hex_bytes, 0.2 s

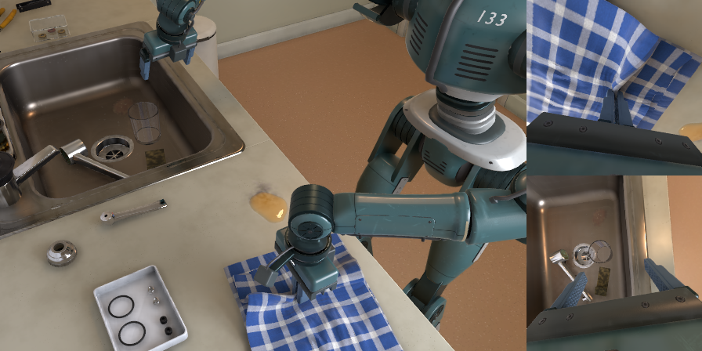R -224 667 1050, -25 90 34, 80 0 60, 102. L 72 738 471, -1 100 1, -48 -2 88, 4. Camera 1662, 1 70 71, 100 -1 0

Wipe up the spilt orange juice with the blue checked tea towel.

8008008008008008001277BC8C1785800800800F2F
